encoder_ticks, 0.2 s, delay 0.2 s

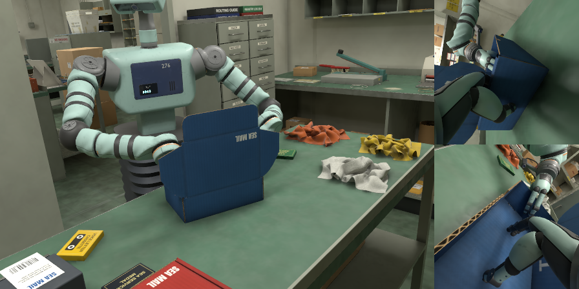R joints 58 30 -59 78 105 -67 -27, 478 -9 13, 1 2 -100, 1 100 2, 81, tips 14 -6 102, 17 89 104, 4 90 105. L joints 27 42 -29 101 89 -56 -50, 489 140 34, 46 -16 -87, -6 98 -21, 4, tips 13 -33 101, 19 -48 105, 4 -51 104. Torso joints 300. Base. Camera 1414 -355 510, -87 37 -32, 42 91 -7
2703,2390,1378,2934,3238,1291,1743,81,14,-6,102,17,89,104,4,90,105,2351,2525,1715,3194,3060,1409,1481,4,13,-33,101,19,-48,105,4,-51,104,300,0,0,2048

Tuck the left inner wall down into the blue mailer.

2699,2379,1371,2913,3232,1291,1737,80,16,-6,102,18,89,104,3,87,106,2437,2535,1635,3214,2945,1285,1663,0,18,-53,91,16,-30,96,4,-41,100,299,0,0,2048
